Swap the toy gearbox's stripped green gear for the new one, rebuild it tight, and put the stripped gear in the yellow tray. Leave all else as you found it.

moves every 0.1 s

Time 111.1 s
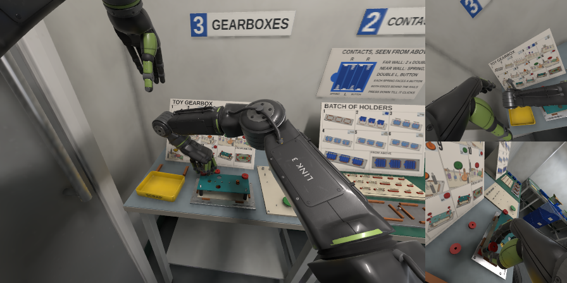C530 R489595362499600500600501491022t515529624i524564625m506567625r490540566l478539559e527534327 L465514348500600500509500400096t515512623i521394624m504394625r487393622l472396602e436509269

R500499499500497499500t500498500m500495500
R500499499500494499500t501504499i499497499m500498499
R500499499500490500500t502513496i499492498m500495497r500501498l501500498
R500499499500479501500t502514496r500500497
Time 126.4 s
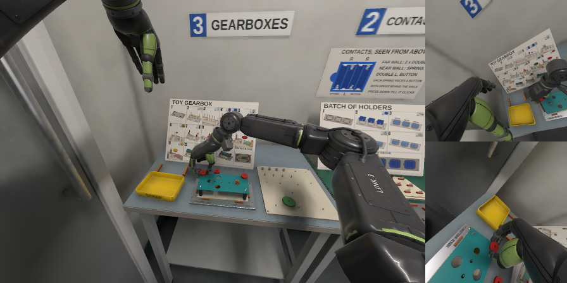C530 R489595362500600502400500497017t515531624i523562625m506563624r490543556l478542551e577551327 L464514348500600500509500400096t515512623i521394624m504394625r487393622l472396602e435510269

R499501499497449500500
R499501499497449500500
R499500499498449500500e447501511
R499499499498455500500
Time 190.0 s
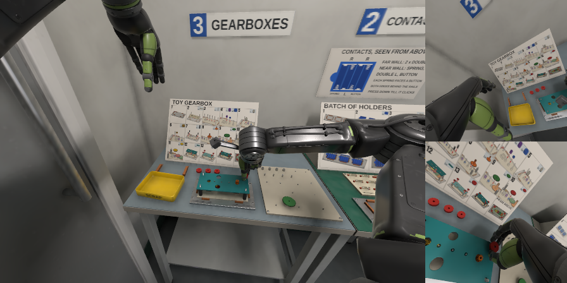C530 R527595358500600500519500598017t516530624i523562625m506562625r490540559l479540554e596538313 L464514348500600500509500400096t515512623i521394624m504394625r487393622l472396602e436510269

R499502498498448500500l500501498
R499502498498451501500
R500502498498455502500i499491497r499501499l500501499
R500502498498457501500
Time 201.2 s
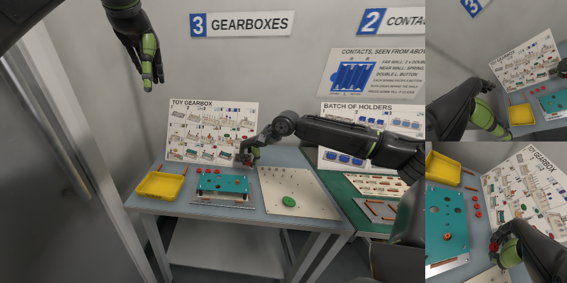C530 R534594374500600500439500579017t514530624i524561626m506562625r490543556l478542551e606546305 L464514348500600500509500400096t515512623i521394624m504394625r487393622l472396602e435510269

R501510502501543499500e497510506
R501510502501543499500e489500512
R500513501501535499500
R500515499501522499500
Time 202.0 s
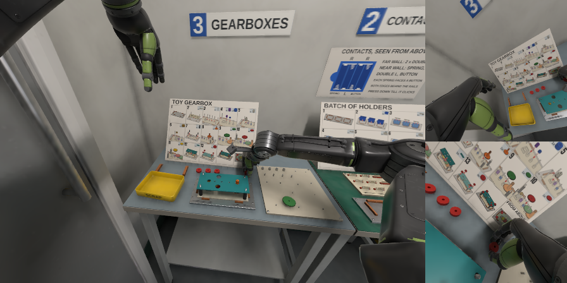C530 R535606375500600500496500600017t514530624i524561625m506562625r490543556l478542551e601548311 L464514348500600500509500400096t515512623i521394624m504394625r487393622l472396602e436510269

R500505498
hold
R499499499
hold
hold
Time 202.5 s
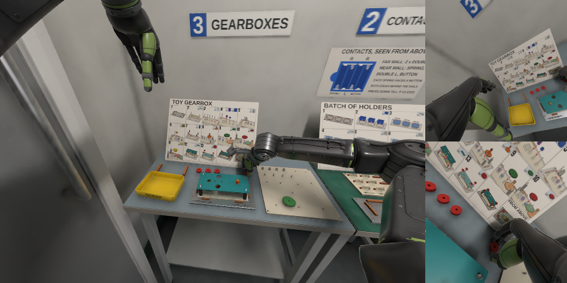C530 R535608375500600500496500600017t515529624i524561626m506562625r490543556l478542551e601549311 L464514348500600500509500400096t515512623i521394624m504394625r487393622l472396602e436510269

Rt502512497i499494498 L500501499
Rt501506499i499497499m500498499 L506508499500501500500
Rt500499500i500501500m500501500 L513517500500502500500e493502501
Rt500498500i500502500m500503500 L521527501500503500500e492500499
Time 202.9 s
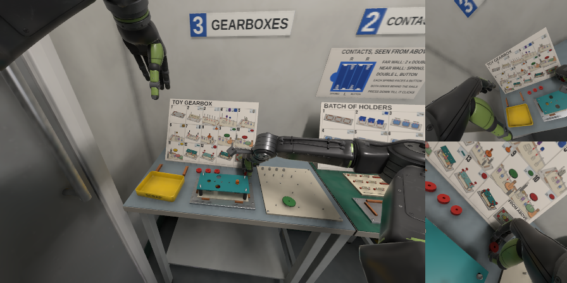C530 R535608375500600500495500600019t515528624i524561626m506562625r490543556l478542551e601549311 L467518348500600500508500400096t515512623i521394624m504394625r487393622l472396602e434511269

R500497499t500496500i500505500m500504500 L526535501500503500500e495501500
R500487499t500491500i500513500m500511500r500498502l500499502 L528539502500504500500e498507504
R500476499t500492500m500509500r500499504l500499503 L530540502500504499500e501512509
R499469499t500496500i500507500r500498507l501497504 L531540502500504499500e504514511
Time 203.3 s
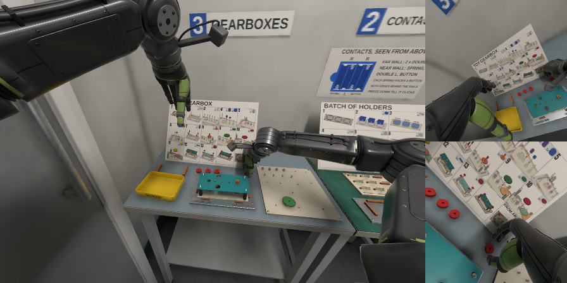C530 R535602375500600500495500600039t514520624i524574626m506573625r490542559l478540553e602548310 L481537350500600500502500400096t515512623i521394624m504394625r487393622l472396602e432513271

R500466499500499500500i500501500m500501500l501499505 L530540502500504500500
R502466496500495500500r500500504 L530540502500504500500
R506469491499490500500r500500502l500500503 L531540502501504500500
R512477484499486500500r500500502 L530540502501504500500
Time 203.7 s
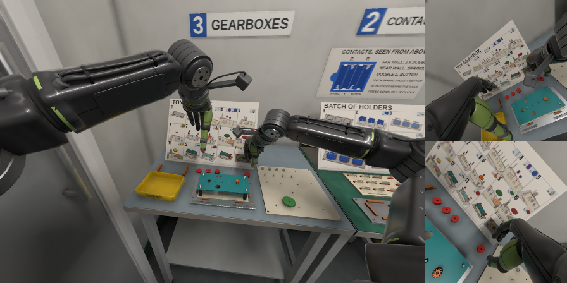C530 R537588373500600500485500599039t514520624i524573626m506573625r490541564l478539558e604546307 L495555351500600500495500400096t515512623i521394624m504394625r487393622l472396602e436520276

R518485477500483500500l500500502 L529541502500504500500
R522492470500482501500r500500502 L526542502500504499500
R525496467499482501500r500499501 L521543501500504499500
R526498466499482500500 L514542500
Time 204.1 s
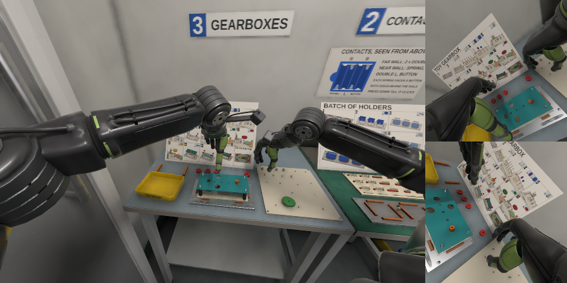C530 R547585360500600501460499592039t514520624i524573626m506573625r490540566l478539560e614556295 L506575353500600499489499401096t515512623i521394624m504394625r487393622l472396602e440530281

R525499467499483500500 L508541500
R520499473499487500500e511526473 L503539500501500500500e501525508
R514499481499491500500 L501536499e499525507
R507499490499495500500 L500528499e499524506
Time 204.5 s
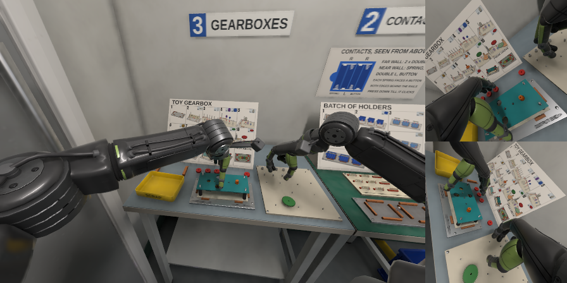C530 R555585350500600500445499583039t514520624i524573626m506573625r490540566l478539560e620566283 L507591353500600500489500401096t515512623i521394624m504394625r487393622l472396602e440540285

L499521499e499523505
L499517499
L499514499
L499513499
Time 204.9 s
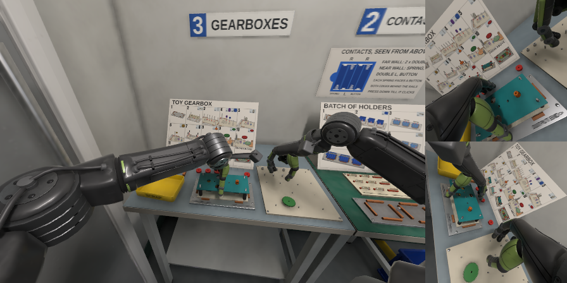C530 R556586350500600500444500583039t514520624i524573626m506573625r490540566l478539560e620567282 L507598353500600500489500401096t515512623i521394624m504394625r487393622l472396602e439547286

L500512499e502513502
L499507499
hold
hold
hold
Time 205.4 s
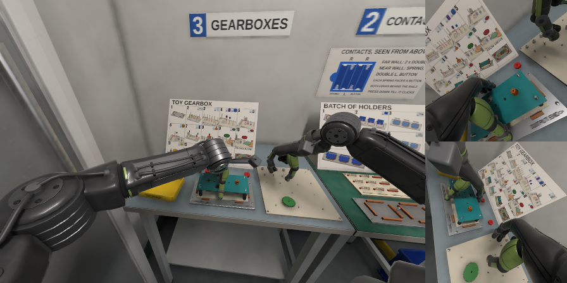C530 R556586350500600500444500583039t514520624i524573626m506573625r490540566l478539560e620567283 L507602353500600500489500401096t515512623i521394624m504394625r487393622l472396602e439551286

L500499499t500489501i500511501m500512500r500512500l500509504
L501499499
Lt500487501i500513500m500512500r500511500l500507503
L500499499t500499501i500498500m500498500r500503500
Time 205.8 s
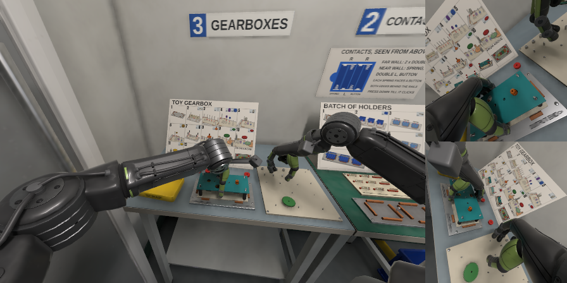C530 R556586350500600500444500583039t514520624i524573626m506573625r490540566l478539560e620567283 L508602353500600500489500401080t515502624i521408625m504407625r488406622l472404606e439551286

Lt500495502i500498501m500497500
Lt500487502i500502501m500498500
Lt501482501i500507501m500502500
Lt501484501
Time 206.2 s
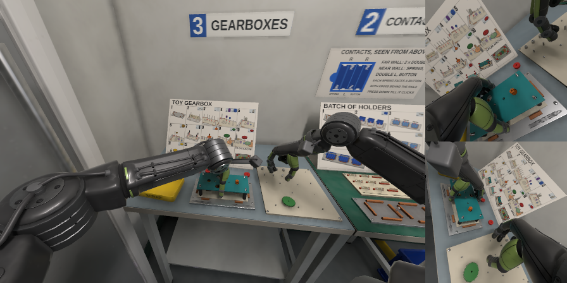C530 R556586350500600500444500583039t514520624i524573626m506573625r490540566l478539560e620567283 L508602353500600500489500401079t515499625i521406626m504404625r488406622l472405606e439551287

Lt501485500i500507501m500503500r500502500l500502501
hold
Li500508501m500502500r500503500
hold
Lr500503500
L499497500
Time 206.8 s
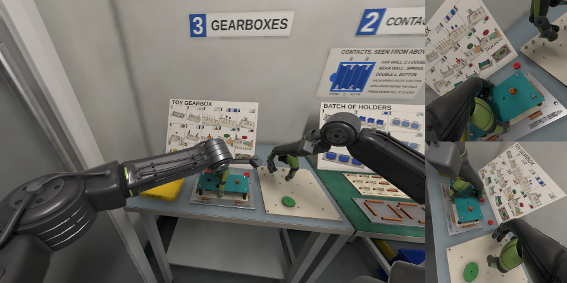C530 R556586350500600500444500583039t514520624i524573626m506573625r490540566l478539560e620567283 L508602353500600500489500401077t515498625i521406626m504407625r488407621l472406607e439551287

L499495500
L499494500
L499494500
L499494500
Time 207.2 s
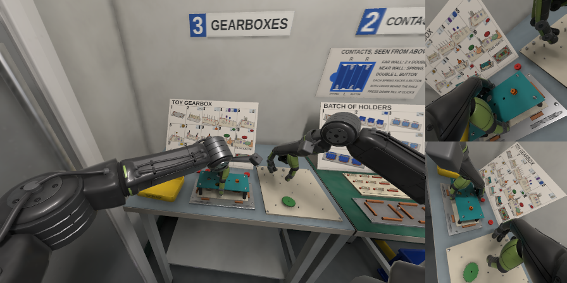C530 R556586350500600500444500583039t514520624i524573626m506573625r490540566l478539560e620567283 L508600353500600500489500401077t515498625i521406626m504407625r488407621l472406607e439550286

L500494500t500486501
L500494499
L500494499
L499494499
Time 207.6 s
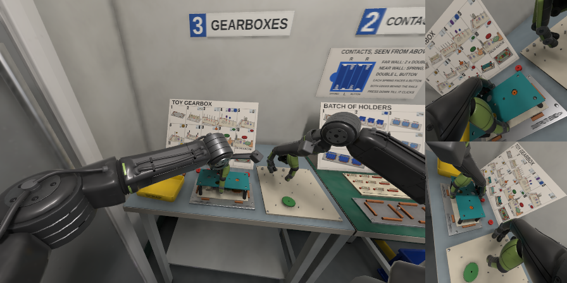C530 R556586350500600500444500583039t514520624i524573626m506573625r490540566l478539560e620567283 L508598353500600500489500401077t514498625i521406626m504407625r488407621l472406607e440549286

L499495499
L499496499
hold
hold
hold
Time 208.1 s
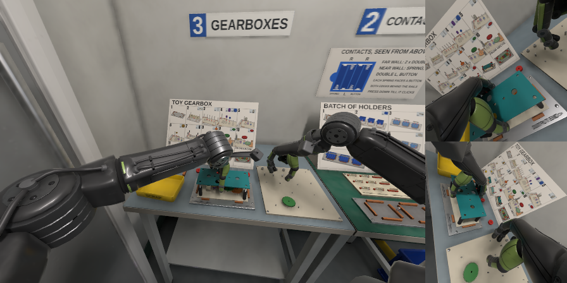C530 R556586350500600500444500583039t514520624i524573626m506573625r490540566l478539560e620567283 L508597353500600500489500401077t515498625i521406626m504407625r488407621l472406607e440548286

Rt501499500i500501500m500501500 L500488499
L499475499500499500500
L497465498
L495460498500499500500
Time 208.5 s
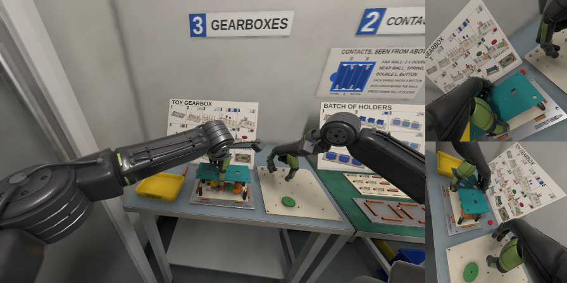C530 R556586350500600500444500583040t515519624i524574626m506574625r490540566l478539560e620567283 L507588353500600500490500400077t515498625i521406626m504407625r488407621l472406607e440544285

L489456499e500471493
L483455498500498500500e496466490
L478455497e492470489
R499498499501500500500 L474455497500499500500e490470487
